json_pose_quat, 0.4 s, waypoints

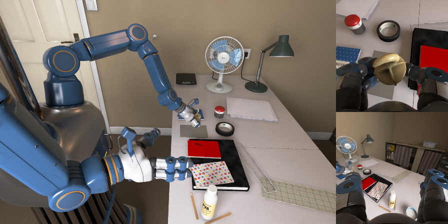R 453 -204 1132, 84 54 -7, 54 -84 4, 115, tips 0 -72 116, 15 70 117, -15 70 117. L 583 298 852, 69 17 -71, 24 -97 0, 37, tips 0 30 107, 14 -29 110, -16 -30 110. Camera 471 -548 1477, -4 82 -56, 100 4 0
{"right": {"position": [0.453, -0.204, 1.132], "rotation": [0.179, -0.699, -0.218, -0.658], "gripper": 0.115, "thumb": [0.000, -0.072, 0.116], "index": [0.015, 0.070, 0.117], "middle": [-0.015, 0.070, 0.117]}, "left": {"position": [0.583, 0.298, 0.852], "rotation": [0.046, -0.917, -0.110, -0.380], "gripper": 0.037, "thumb": [0.000, 0.030, 0.107], "index": [0.014, -0.029, 0.110], "middle": [-0.016, -0.030, 0.110]}}

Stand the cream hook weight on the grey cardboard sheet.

{"right": {"position": [0.453, -0.203, 1.132]}, "left": {"position": [0.580, 0.336, 0.797], "rotation": [0.048, -0.917, -0.116, -0.379], "gripper": 0.023, "thumb": [0.000, 0.016, 0.099], "index": [0.015, -0.017, 0.103], "middle": [-0.015, -0.016, 0.102]}}
